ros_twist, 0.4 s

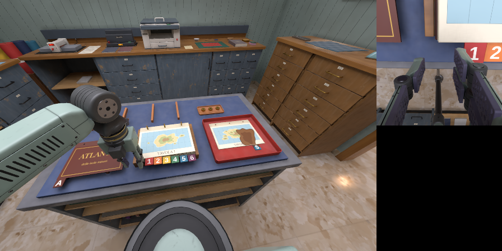R 487 144 947, -1 0 -100, 1 -100 0, 38. Base. Camera 236 -13 1350, 70 -11 -71, -16 -99 0

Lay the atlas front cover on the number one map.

twist: {linear: {x: -0.006, y: 0.218, z: -0.001}, angular: {x: -0.02, y: 0.00, z: -0.02}}
gripper: {position: 0.038}
cmd_vel: {linear: {x: 0.000, y: 0.000}, angular: {z: 0.000}}
